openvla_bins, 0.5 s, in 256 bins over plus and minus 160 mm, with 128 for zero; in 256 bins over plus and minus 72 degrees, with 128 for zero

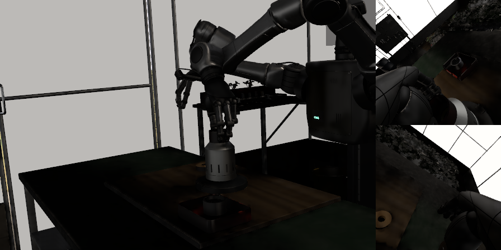R 38 -75 1381, 6 99 16, -93 11 -35, 104, tips 9 -10 133, 25 112 135, 7 113 135, -11 113 131. L 83 24 1075, 7 99 15, -30 -12 95, 47, tips 13 -17 134, 26 -79 136, 7 -80 136, -11 -44 71. Camera 351, -6 -99 -16

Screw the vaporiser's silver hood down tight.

128 128 128 128 128 128 255 128 128 128 128 128 128 128 128 128 128 128 128 128 129 129 130 143 131 70 131 99 118 127 140 123 127 141 123 128 128 124
